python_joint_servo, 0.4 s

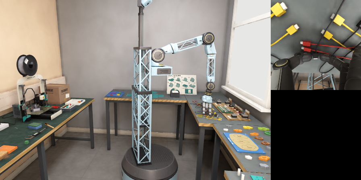R joints 11 67 -2 111 13 12 83, 545 -106 5, -15 4 -99, -31 -95 0, 22, tips 0 -24 158, 30 123 159, 0 21 160, -30 123 159. Torso joints 739. Base. Camera -506 -1774 635, 19 96 -21, 98 -19 0
arm.servo_j([0.185, 1.165, -0.039, 1.931, 0.235, 0.210, 1.444])
arm.gripper.move(0.022)
arm.move_thumb(0.000, -0.024, 0.158)
arm.move_index(0.030, 0.123, 0.159)
arm.move_middle(0.000, 0.021, 0.160)
arm.move_ring(-0.030, 0.123, 0.159)
torso.move(0.739)
base.move(0.000, 0.000, 0.000)

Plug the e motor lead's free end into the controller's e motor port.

arm.servo_j([0.187, 1.167, -0.038, 1.931, 0.235, 0.205, 1.443])
arm.gripper.move(0.017)
arm.move_thumb(0.000, -0.020, 0.158)
arm.move_index(0.030, 0.125, 0.156)
arm.move_middle(0.000, 0.018, 0.160)
arm.move_ring(-0.030, 0.125, 0.156)
